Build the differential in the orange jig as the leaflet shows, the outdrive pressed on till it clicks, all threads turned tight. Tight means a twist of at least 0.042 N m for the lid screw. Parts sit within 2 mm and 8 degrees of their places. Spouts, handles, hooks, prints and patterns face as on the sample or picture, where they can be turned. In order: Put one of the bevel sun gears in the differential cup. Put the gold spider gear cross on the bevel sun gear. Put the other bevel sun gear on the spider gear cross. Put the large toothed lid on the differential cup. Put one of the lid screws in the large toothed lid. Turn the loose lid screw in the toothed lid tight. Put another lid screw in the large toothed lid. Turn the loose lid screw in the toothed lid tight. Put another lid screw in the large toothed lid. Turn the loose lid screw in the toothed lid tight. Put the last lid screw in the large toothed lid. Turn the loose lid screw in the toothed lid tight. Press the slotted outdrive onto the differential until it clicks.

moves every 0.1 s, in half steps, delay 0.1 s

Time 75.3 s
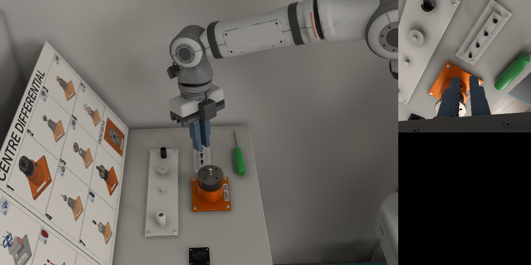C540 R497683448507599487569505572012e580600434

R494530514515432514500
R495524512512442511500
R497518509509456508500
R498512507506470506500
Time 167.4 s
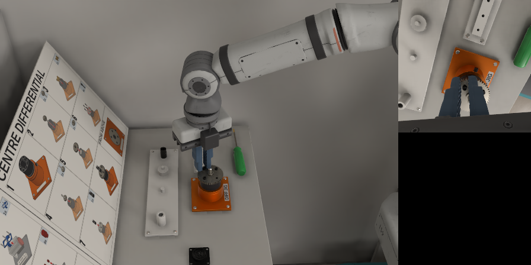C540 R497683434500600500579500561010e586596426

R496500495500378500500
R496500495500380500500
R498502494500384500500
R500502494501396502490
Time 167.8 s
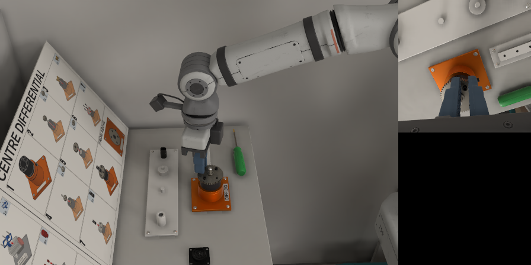C540 R497683433500600500504500600010e585596425

R501500496501440502500
R500498500500494500500
R499500504500550500500
R500500506500588500500
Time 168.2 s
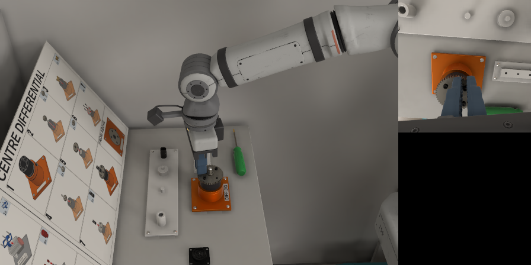C540 R497684432500600500493500600006e585596425

R502500506500608500500
R502500508500618500500
R504500507500622500500
R506500505500622500500
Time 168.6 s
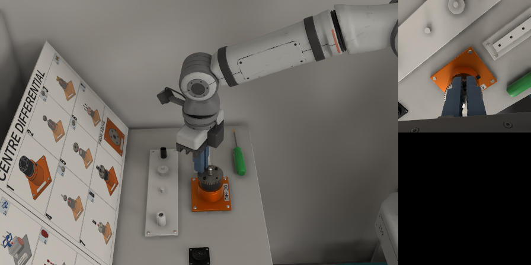C540 R497684434500600500569500572006e586596426

R507500504500620500500
R507500502498616501500
R507500502498600501500
R504498501500570500510
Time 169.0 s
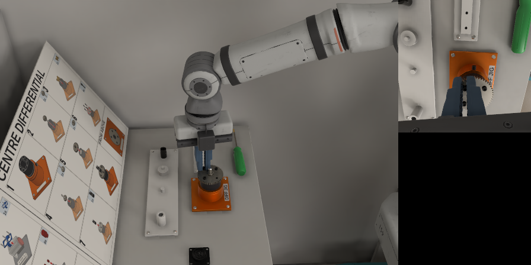C540 R498684434499600500600501499006e587595426

R500498500500510500505
R498498501500450500500
R496500499500408500500
R493500498502388499500
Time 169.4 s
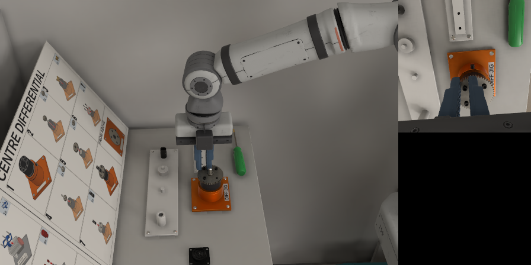C540 R498683434500600500598500522011e586595426

R493500496502380499500
R494500495500378500500
R496500495500378500500
R498500494500380500500
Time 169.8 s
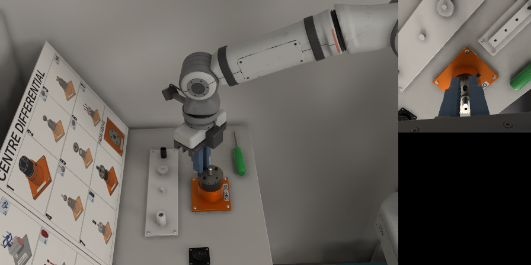C540 R497683433500600500545500589011e585596426

R500500492500384500500
R500500494500396500490
R501500496500440500500
R500500500500494500500
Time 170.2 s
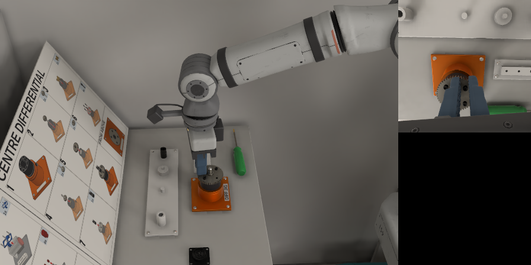C540 R497684432500600500478500598011e585596425

R501498504500550500500
R502498506500588500500
R502498506500608500500
R504498507500616500500
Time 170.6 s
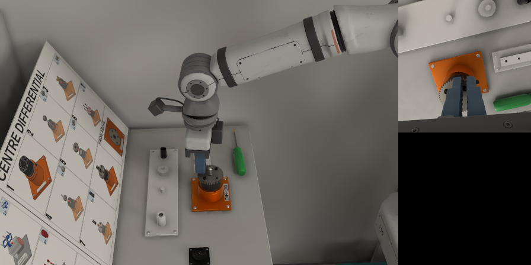C540 R497684433500600500531500595006e585596425

R504498507500620500500
R506498505499622498500
R507498504499622498500
R507498502500618500500
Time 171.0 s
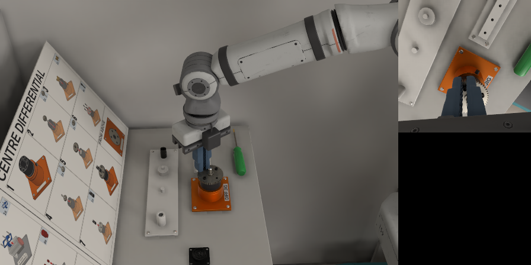C540 R498684434500600500593500536006e586596426

R506498500500600500500
R504498501500570500510
R502498499500510500504
R498498501500450500500
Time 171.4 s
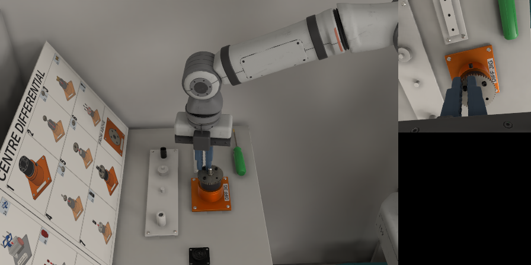C540 R499683434500600500600500490016e587595426

R496500499500408500500
R493500498500388500500
R494500495500380500500
R494500495500378500500
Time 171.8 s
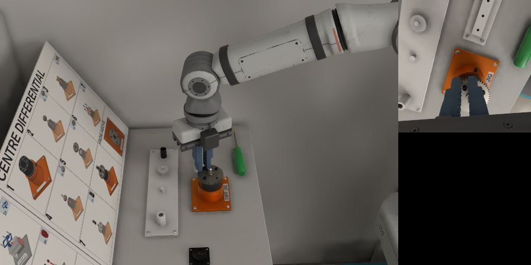C540 R497683434500600500579500561009e586596426

R496500495500378500500
R496500493500380500500
R498500492500384500500
R500500494500394500500
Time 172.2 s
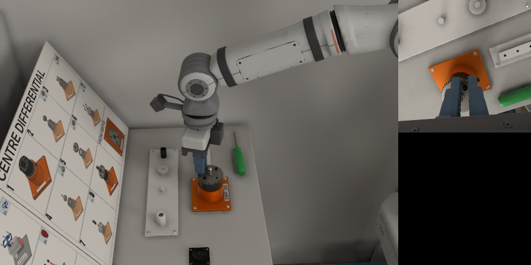C540 R497684432500600500504500600009e585596425

R501500498500432500500
hold
hold
hold
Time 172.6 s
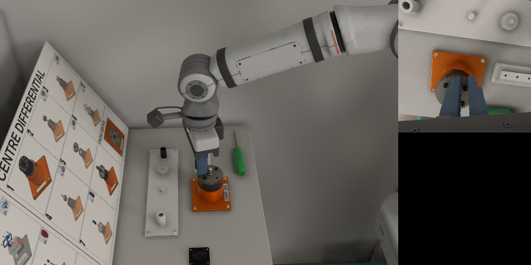C540 R497684432500600500475500597009e585596425

R500498500500508500491
R501498502500520500500
R501498504500554500500
R502500506500588500500
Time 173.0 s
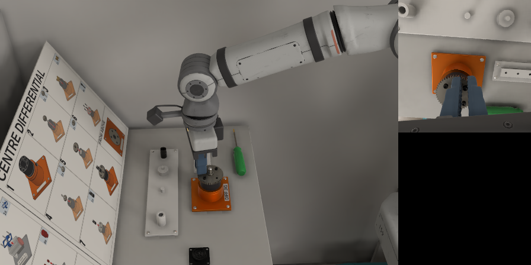C540 R497683432500600500493500600006e585596425

R502500506500608500500
R504500507500616500500
R504500507500620500500
R506500505500622500500
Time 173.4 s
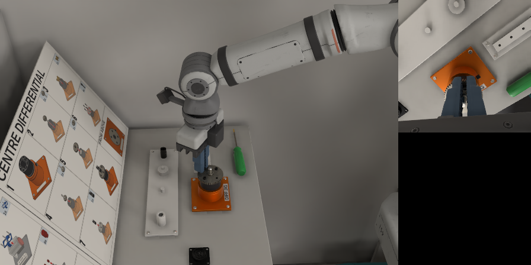C540 R497683434500600500568500573006e586596426

R507500504500622500500
R507500502500616500500
R507500502500598500500
R506500500500570500510
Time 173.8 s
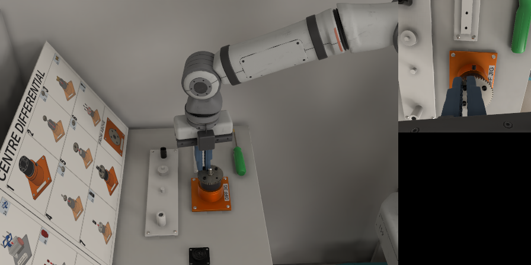C540 R498683434500600500600500500006e587595426

R502500499500512500504
R498500501500450500500
R494498500500408500500
R493498498500388500500
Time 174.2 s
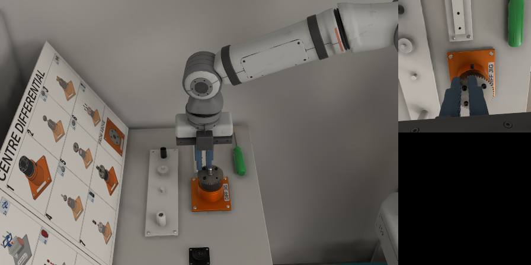C540 R498683434500600500597500522009e586595426

R494500495500380500500
R494500495500378500500
R496500495500378500500
R498500494502380499500
